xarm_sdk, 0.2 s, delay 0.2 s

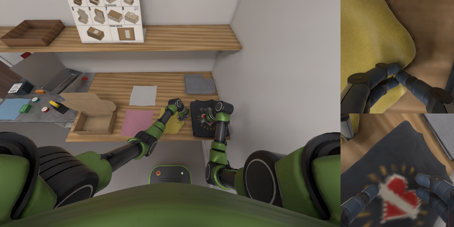R 525 -263 136, 57 1 -82, 68 -56 47, 53, tips 0 -36 145, 12 35 147, -12 35 147. L 548 -101 23, -1 1 -100, 1 -100 -1, 0, tips 0 6 145, 12 -4 147, -12 -3 146. Base. Head 0 60. Camera 101 -2 896, 50 0 -87, 0 -100 0
right.set_servo_cartesian([524.8, -263.3, 135.9, 150.3, -19.1, 60.8])
right.set_gripper_position(360)
right.move_thumb(0.0, -35.7, 145.4)
right.move_index(11.5, 34.8, 146.6)
right.move_middle(-11.5, 34.7, 146.6)
left.set_servo_cartesian([547.8, -100.7, 23.4, -179.2, 0.3, 0.4])
left.set_gripper_position(0)
left.move_thumb(0.0, 6.3, 144.8)
left.move_index(11.5, -3.9, 146.8)
left.move_middle(-11.5, -3.0, 146.3)
base.move(0.0, 0.0, 0.0)
head.move(0.1, 60.1)

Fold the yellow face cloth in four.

right.set_servo_cartesian([524.7, -263.1, 136.0, 150.3, -19.1, 60.8])
right.set_gripper_position(362)
right.move_thumb(0.0, -35.6, 145.5)
right.move_index(11.5, 35.2, 146.7)
right.move_middle(-11.5, 35.1, 146.6)
left.set_servo_cartesian([547.5, -103.4, 19.1, -178.9, 0.2, 0.4])
left.move_thumb(0.0, -16.7, 131.5)
left.move_index(11.5, 15.0, 136.8)
left.move_middle(-11.5, 14.7, 136.7)
base.move(0.0, -0.1, 0.0)
head.move(-0.1, 60.1)
